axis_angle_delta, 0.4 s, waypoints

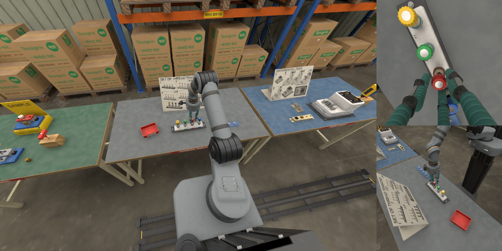R 650 1 101, 0 0 -100, 95 33 0, 35. Camera 13 155 879, 60 -11 -80, -18 -98 0

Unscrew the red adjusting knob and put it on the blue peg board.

position: 0.0 0.0 0.0; rotation: 0.00 0.00 -1.00 51.2
